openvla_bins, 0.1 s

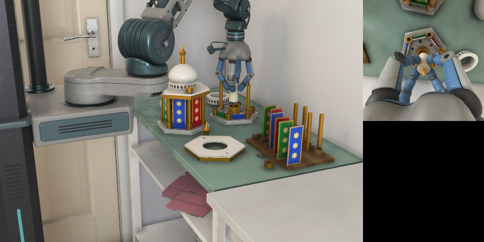R 182 -121 1668, 0 95 32, 31 -31 90, 25, tips 0 -22 157, 23 0 157, 0 23 158, -22 0 157. Base. Camera 1304, -1 -95 -33

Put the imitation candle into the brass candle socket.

128 129 128 128 128 128 16 128 128 128 128 128 128 128 128 128 128 128 128 128 128 128
